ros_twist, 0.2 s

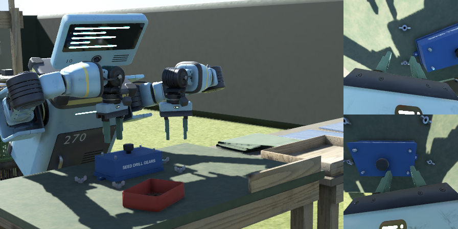R 373 -60 132, -1 1 -100, 23 -97 -1, 50. L 442 163 114, 0 0 -100, -58 -82 0, 50. Base. Camera 1896 -1136 490, -74 65 -15, 66 75 -2

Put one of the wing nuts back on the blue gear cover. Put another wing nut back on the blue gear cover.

right_twist: {linear: {x: -0.026, y: -0.217, z: -0.001}, angular: {x: 0.01, y: -0.01, z: 0.67}}
right_gripper: {position: 0.050}
left_twist: {linear: {x: 0.087, y: -0.059, z: -0.003}, angular: {x: 0.00, y: 0.01, z: 1.55}}
left_gripper: {position: 0.050}
cmd_vel: {linear: {x: 0.000, y: 0.000}, angular: {z: 0.00}}
